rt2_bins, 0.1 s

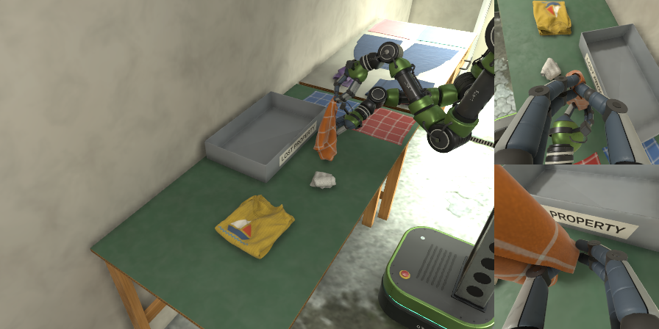R 608 135 90, 72 33 -61, 43 -90 0, 0, tips 0 -7 146, 12 7 147, -12 7 147. L 563 185 291, 28 60 -75, 93 -36 6, 0, tips 0 6 145, 12 -5 147, -12 -4 147. Base. Camera 50 1399 1004, 49 -61 -62, -80 -60 -4

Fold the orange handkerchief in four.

0 127 129 128 128 128 128 255 128 129 128 128 127 128 128 127 128 128 128 128 128 128 128 255 128 128 128 128 128 128 128 128 128 128 128 128
